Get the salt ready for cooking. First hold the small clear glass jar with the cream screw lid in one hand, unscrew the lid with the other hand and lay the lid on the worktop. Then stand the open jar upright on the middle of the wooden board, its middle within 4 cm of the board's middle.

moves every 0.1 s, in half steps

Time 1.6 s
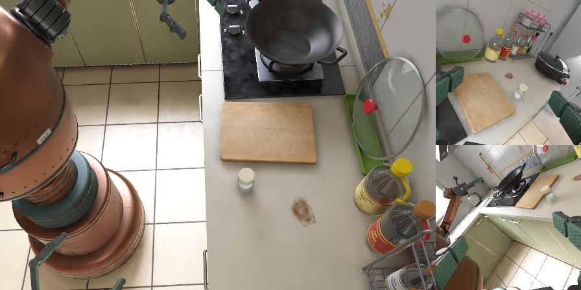C561 R434701296546521586574543449138e331728267 L488687448566528430431487429138e370708517

R500500500500500500460 L500500500500500500460
R505500506500502500460 L503514494500500500460
R514502515498502500460 L510536483500500500460
R523506528498504498460 L519564468500500500460
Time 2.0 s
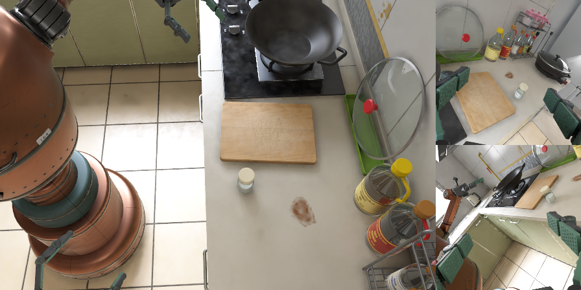C561 R435701297547521586574543448121e331728267 L489690447566528430431487429121e370709516

R532506535496506498460 L528586457500500500460
R536508543496508498500 L535602444500500500460
R541510548494508499500 L540608436500500500460
R545510554494508497500 L547608425500500500468
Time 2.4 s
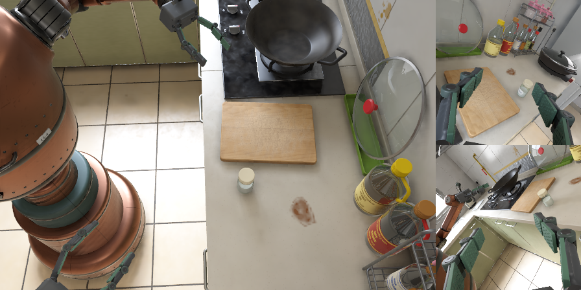C561 R441702304550523583572541445085e334729269 L494706438566527430430487429085e373718512

R550512557494510497500 L552604417
R552512559494510497500 L557592406
R554512561494512497500 L562576397
R554512561492512497500 L567546389
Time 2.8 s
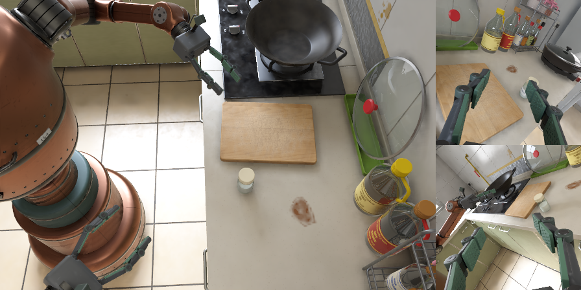C561 R449704314555525579570538439086e337731272 L504720423566527430430487429067e384726508

R556512561492512497500e531512525 L573516384
R556512561492512497500 L564490395509500507500
R556512561492512497500 L552478418518500516500
R554512559492514497500 L537472444527500526500
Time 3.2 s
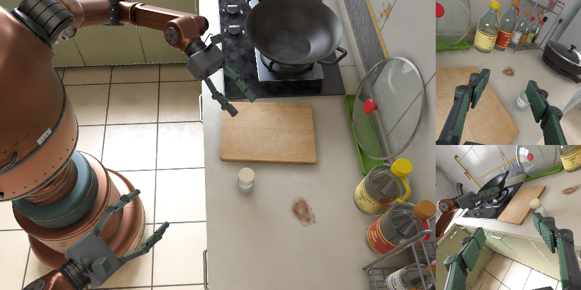C561 R458706323561528574566534433086e343732275 L513720407564533431430487429067e405726507

R554514559492514497500 L528472461533498531500
R554514559492514497500 L523472470535498533500
R556514559490514497500 L519470472538498534500
R556514557489514495500 L520468474538500534500
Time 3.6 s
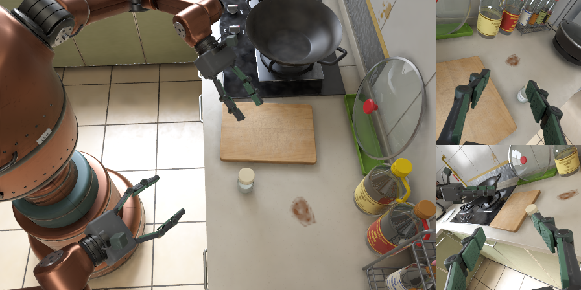C561 R467709333566531568562529427086e348732278 L517716401556557440433488427067e429711508

R556514557489514495500 L517464472538500536500
R556516557489516495500e541498526 L517464472538500534500
R558516555488516497500e543496528 L515460472538500534500
R558516555488516497500 L516458474538500534500
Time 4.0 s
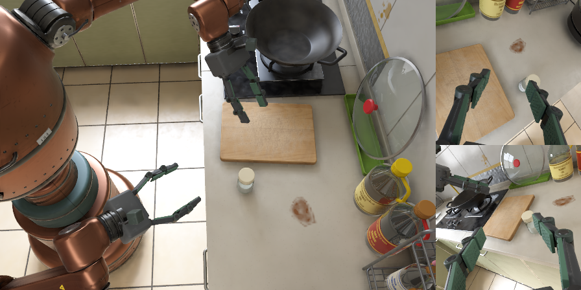C561 R477711341572533560556523420086e354732282 L520711397543577453435491425067e451689502

R555514551488516497500 L514456477535500533500
R551516547488516497500 L514458479533500529500e576352430
R546512538488516497500 L512460483529498525500e560378432
R540512534490514497500 L513464489524498522500e552418433
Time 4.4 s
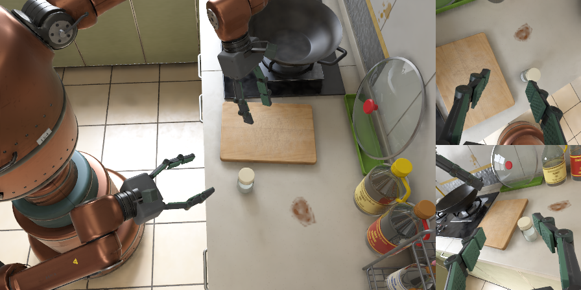C561 R485714349578536552549517415086e361730286 L522705393529590469436495423067e465666491

R537510531490514497500 L511466489522498520500e551464431
R537512531490514497500 L513464485522500522500
R541514532488516497500 L512458479525500526500
R545516532486518497500 L512454475529502527500
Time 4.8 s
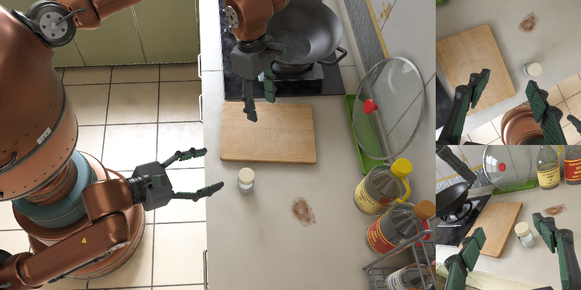C561 R491716354582538543543511410086e366729291 L524699391517597481437496422067e474663479

R547516530484518498500 L511452473531502527500e564494377
R543516526484520498500 L510452475529502525500e553474384
R538514518484518498500 L508454479526500522500e537462404
R527512513488516499500 L504462483520500516500e527464423
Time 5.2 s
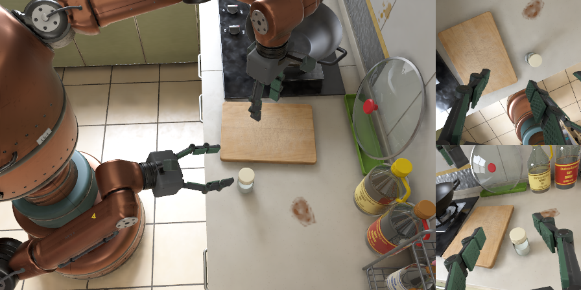C561 R498719358586540532533502406086e372729297 L526692388503600496437499422067e483661461

R517506506 Le514472456
L500488496506500503500
hold
hold
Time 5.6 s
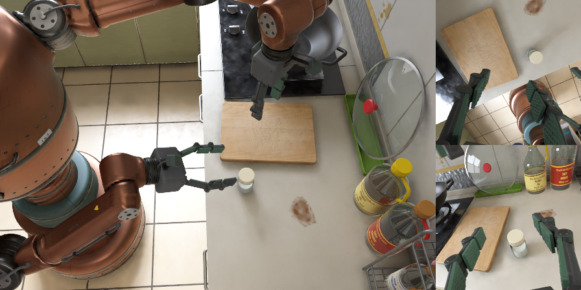C561 R500720358587541528530500405086e374729299 L526690387500600500437500422067e485657455

hold
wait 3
R500506500 L500506498
R500520500e501512492 L500520498e502518500
R500538498e505530489 L500538498e504534500
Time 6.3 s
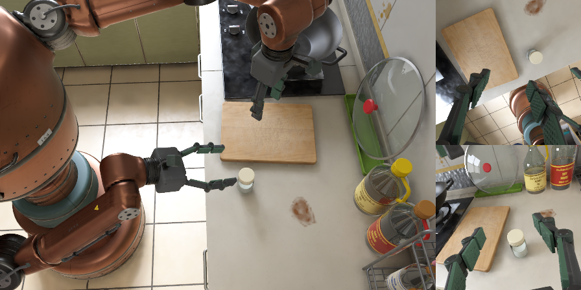C561 R500720359587541528530500405086e374729299 L526690387500600500437500422067e485658455

R500556498e505548485 L500558498e506550501
R502570498e503562488 L502570498500500502500e505556506
R500568498e505564489 L500568500e507558505
R498566500e505566491 L500564500e507556505
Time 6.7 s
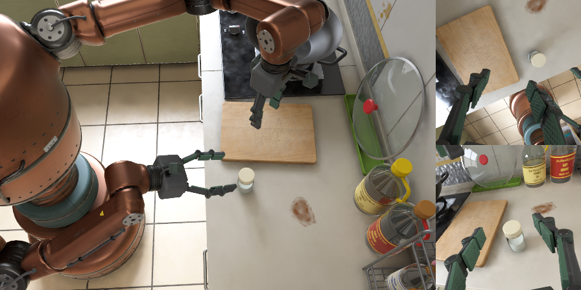C561 R500731358587541528530500405086e374738297 L527701386500600500437500422067e486666456

R498558500e507564493 L500560500e506556503
R498558500e509562493 L500558500e506554503
R500554500e509562493 L498554500e506554503
R500552500e511562493 L498552500e506552503
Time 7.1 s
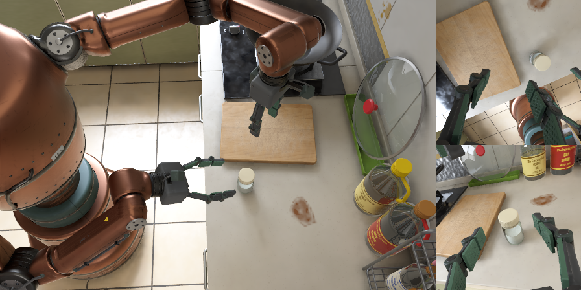C561 R500740358587541528530500405085e375748296 L527710386500600500437500422067e486675456

R500554500e511564493 L498552500e506554503
R498552500e511564493 L498552500e506554503
R498550500e513564493 L498550500e507552505
R498542500e517560492 L498542500e506550503
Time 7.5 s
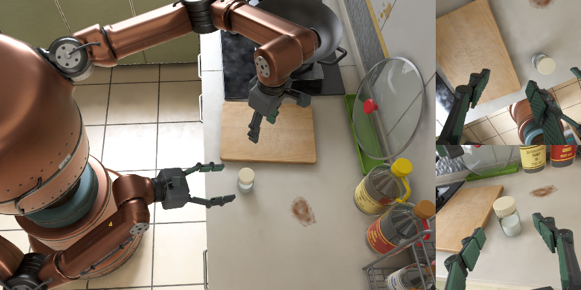C561 R500748358587541528530500405086e377758295 L527719386500600500437500422067e487683457

R498528500e515546492 L498528500e506538501
L498512502500500498500e504522500
hold
hold
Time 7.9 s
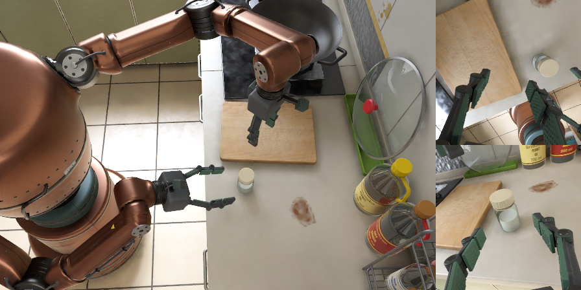C561 R500752358587541528530500405086e379764294 L527722387500600500437500422067e488688458

R498500500
hold
hold
hold
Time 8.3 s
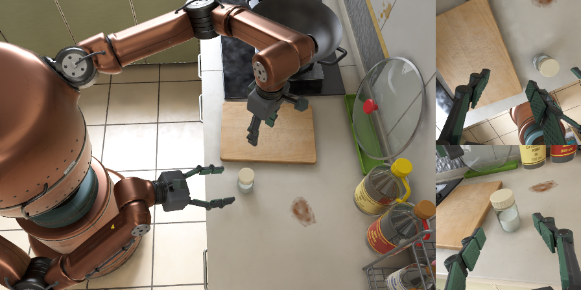C561 R500752358587541528530500405086e379763294 L527722387500600500437500422067e488688458

R521510508e502500500 L498498498500542500500e495476507
R544520516500500500486e526492522 L500500498500586500500e491468509
R567530524 L500500500500620500500
R575534527 L498500502498634500500
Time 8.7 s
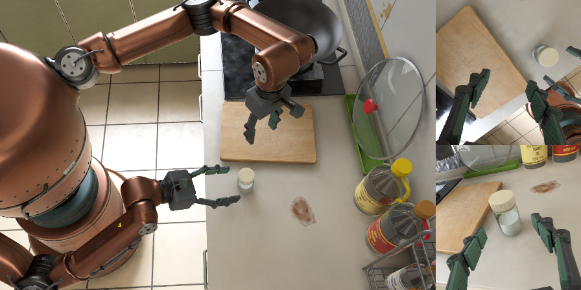C561 R505754360587541528531500405078e382762296 L526722387500600500414500448067e487684459

R571532525498502500500 L498500500498640500500
R558528520 L498498500498634500500
R538518514 L500498500500598500500
L500498500500556500500
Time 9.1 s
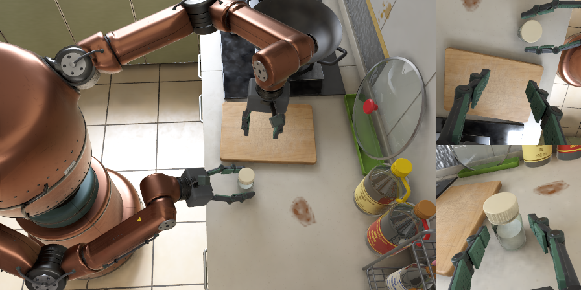C561 R516759364587541527530500405072e387759302 L526722387500600499401500517067e487684459

hold
R502500500500500498460
R500498500500500498460
R500500498500500500460
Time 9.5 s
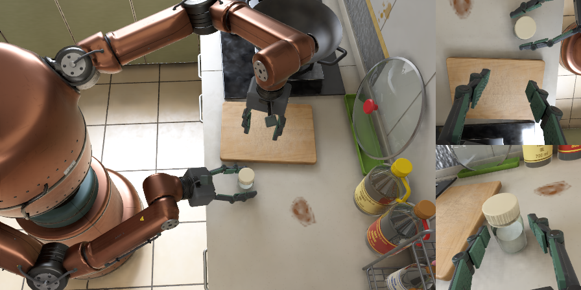C561 R517759364587541527530499405068e388759302 L526722387500600499404500527067e487685459

R498500498500500500460
R498500498500500500460
R498500500500500500460
R500500500500500500490
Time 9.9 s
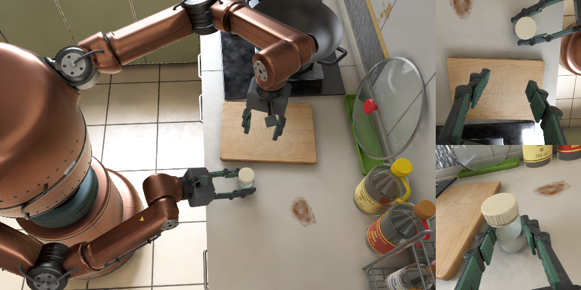C561 R516759364587541527530500405046e388759302 L526722387500600499404500527067e487685459

R500500500500500500490
R500500500500500500490
hold
hold
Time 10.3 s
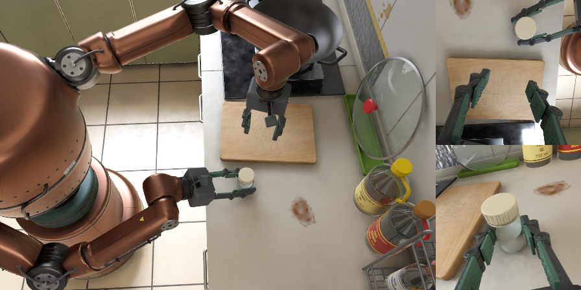C561 R517759364587541527530500405045e388759302 L526722387500600499404500527067e487685459

hold
R500496500 L498500500500508500500
R500478504500498500500 L498500500500544500500
R503458512500496500500 L498500500500584500500
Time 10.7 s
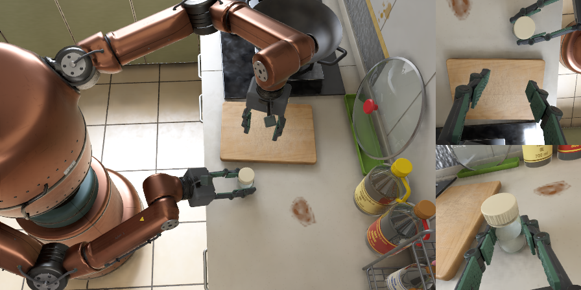C561 R517759364587541527530500405045e388759302 L526722387500600499405500532067e487685459

R511438531500494500500 L500498500500618500500
R522434556500492500500 L500498500500632500500
R532448581500490500500 L500500500500638500500
R538464601500488500500e555442549 L498500500500640500500
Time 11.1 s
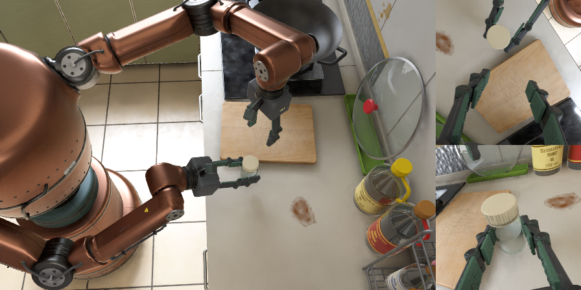C561 R520750371586541531534500406045e394752305 L527722387499600500446500584067e487685458

R538482599500490498500e553438545 L498500500498642500500e496490502
R533492587500492498500e546438534 L498498498498634500500
R522498558e530454521 L498498500498598500500
L498498500500556498500
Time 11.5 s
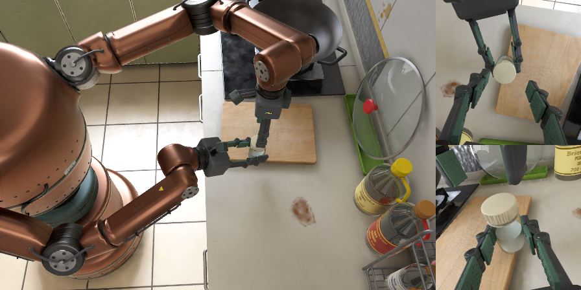C561 R525748385584541535538499408045e402743311 L526722387499600499515501599067e487684459

hold
hold
L498498498500502500500
hold
hold
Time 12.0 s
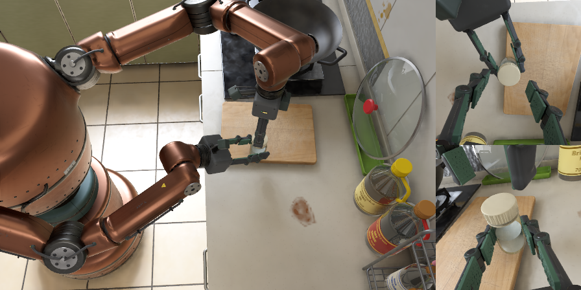C561 R526748386584541535539499408045e402742312 L526722387499600499525501597067e487684459

R498498500
hold
hold
R498496500 L498498500
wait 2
L498520500
R498498500 L496542500e495502511
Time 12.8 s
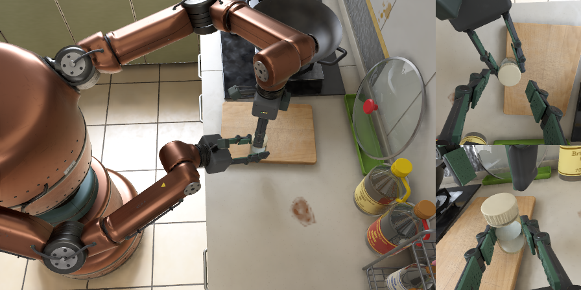C561 R526748387584541535539499408045e403742312 L526722387499600499525501597067e487684459

L496556500
L498554500
L496538500
L498520500
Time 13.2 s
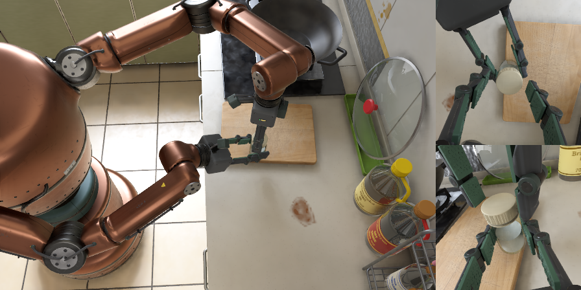C561 R526748387584541535539499408045e403742312 L526731387499600500525500597067e486685461

hold
L498500500500500500460
L498500500500500500460
L498498500500500500460
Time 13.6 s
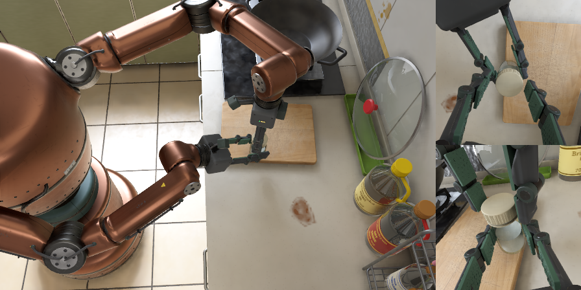C561 R526748387584541535539499408045e403742312 L526732387499600500525501597058e486685461

L498498500500500500460
L498498500500500500460
L498498498500500500460
L498498498500500500490
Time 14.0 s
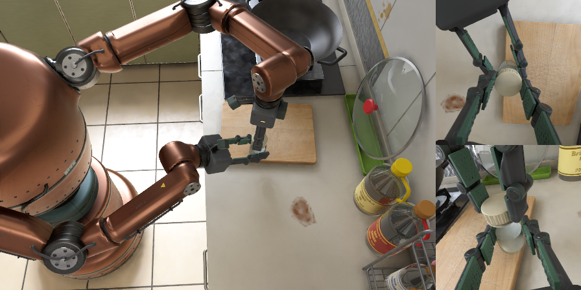C561 R526748386584541535539500408045e402742312 L526732387499600500525500597044e486685461

L498498498500500500490
L498498498500500500490
hold
L498498498500496500500
